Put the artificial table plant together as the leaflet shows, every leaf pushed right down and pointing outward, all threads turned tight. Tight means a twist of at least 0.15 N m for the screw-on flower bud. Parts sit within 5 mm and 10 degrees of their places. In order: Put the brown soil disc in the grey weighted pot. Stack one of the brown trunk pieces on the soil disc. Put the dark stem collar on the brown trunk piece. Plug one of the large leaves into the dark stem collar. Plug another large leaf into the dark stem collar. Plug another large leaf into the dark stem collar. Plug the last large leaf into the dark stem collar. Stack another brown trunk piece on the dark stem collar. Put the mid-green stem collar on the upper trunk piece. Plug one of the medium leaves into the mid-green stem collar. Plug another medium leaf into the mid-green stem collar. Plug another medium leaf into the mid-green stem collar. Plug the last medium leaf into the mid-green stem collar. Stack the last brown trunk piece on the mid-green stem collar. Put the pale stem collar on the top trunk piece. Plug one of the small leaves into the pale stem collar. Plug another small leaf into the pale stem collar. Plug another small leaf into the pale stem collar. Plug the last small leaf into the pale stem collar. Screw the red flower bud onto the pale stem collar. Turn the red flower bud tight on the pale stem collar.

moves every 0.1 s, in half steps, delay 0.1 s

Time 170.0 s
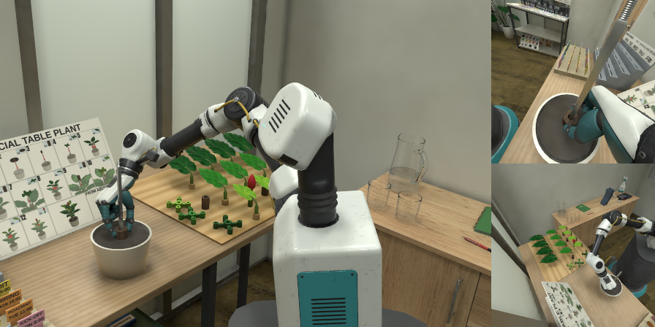C523 R430675544524593471423500436015t515526624i515566626m507545563r490543556l478542551e507599566

Rt501491499i500511499m500500502r500499502l500499501
Rt501492500m500500506r500497503l500499504
Rt500496500i500505500r500498506l500499503
Rm500500506r500499504l501499505
R499490503t500501500m500499505
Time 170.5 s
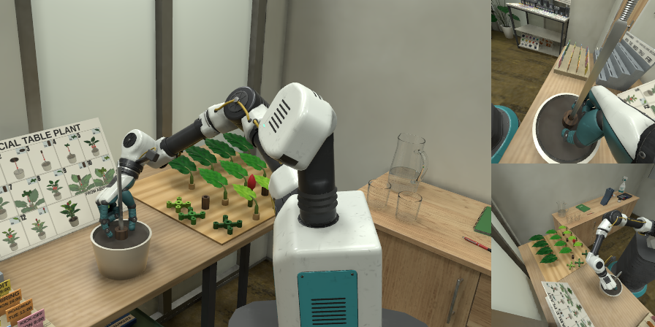C523 R430675544524593471423500436029t515517624i515576625m507544567r490541559l478541554e507599566

R492480510m500499505r500500502l501499504
R482464521r500500502
R474452531r500500502
R468440539r500500502l500500501
R464430544r500500502
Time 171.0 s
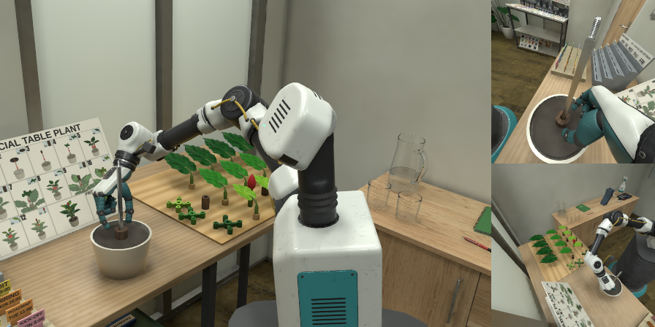C523 R427670548524593471423500436027t515517624i515576626m507543574r490540564l479539559e504597564

R466434540
R473446532
R484466520
hold
hold
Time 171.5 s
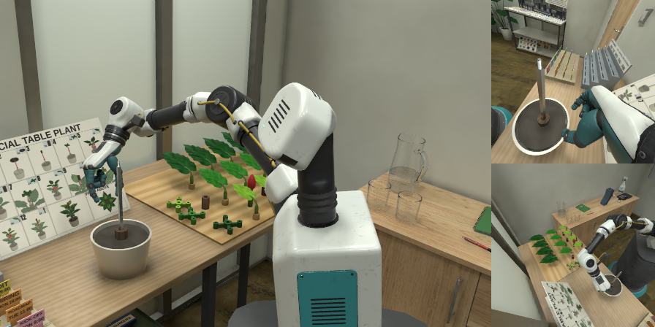C523 R419657557524593471423500436027t515517624i515576626m507543574r490540566l479539560e496597559

hold
R515496502500490500500t500504500i500496499
R531494508500478500500t501506500i501493499m500500499
R555492519500460500500t500504500i500497500m499500500
R575488528500446500500t500506499i501493499m500500499l500500499
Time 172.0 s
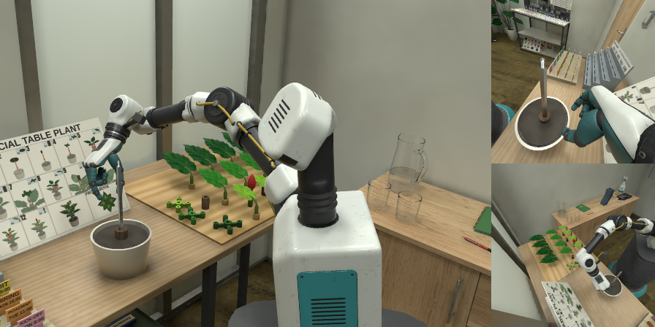C523 R421656558526593472427500432022t515520624i515572625m507543574r490540566l479539560e495598559

R592490536501436502500t500499500i500501500m500500501l501500500
R601492540503428501500t500499500l501500500
R603496546506424501500t500498501l500500501
R599502551507424503500
R593508557508424505500
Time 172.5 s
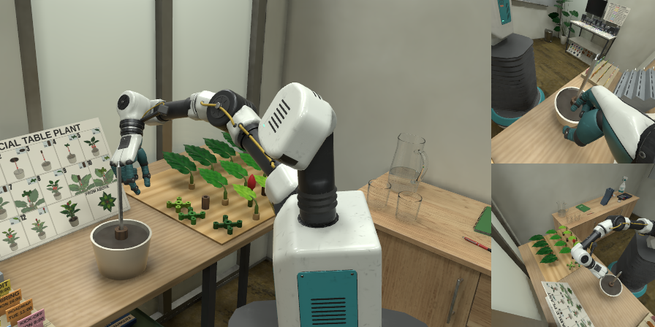C523 R440655567534593487465500406020t515522624i515571625m506543574r490540566l479539559e497599561

R588510560509424504500
R581510567509424504500
R577510572508424502500
R570510576507424500500
R562508579506424498500
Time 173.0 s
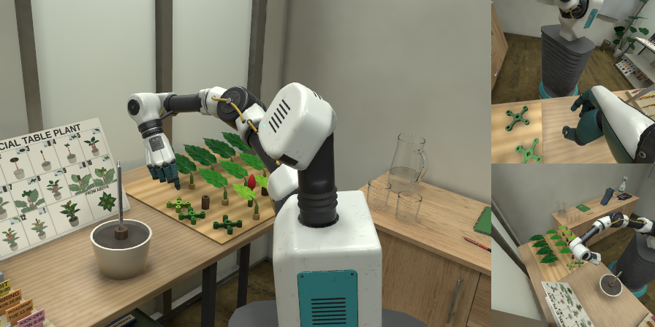C523 R462659585528595517532507406021t515522625i515572625m506543575r490540566l479539560e503598564

R555506583504424495500
R549504585503422493500
R543502586503422493500
R537502588502424492500
R531506589502424489500
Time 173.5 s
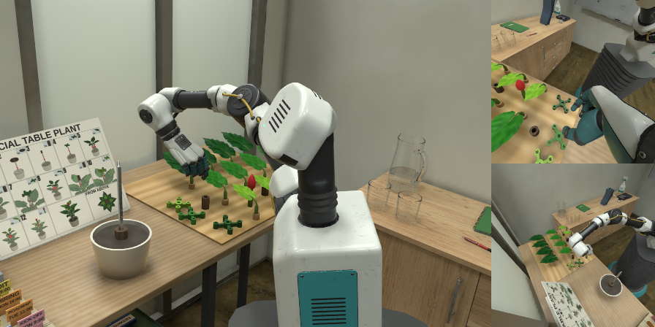C523 R473661604516594532578508438021t515522625i515572625m506543575r490540566l479539560e509597566

R526518585501428487500
R519548566501442490500
R512578542500460493500
R507590519501478494500
R503582505
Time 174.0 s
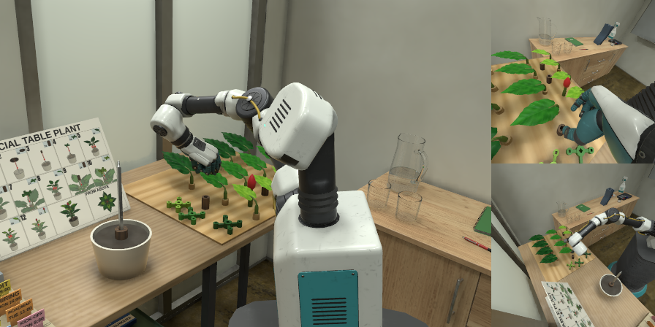C523 R478670625503593537600501491021t515522625i515572625m506543575r490540566l479539560e514601569

R502562499
R502546496
R502524496
hold
hold
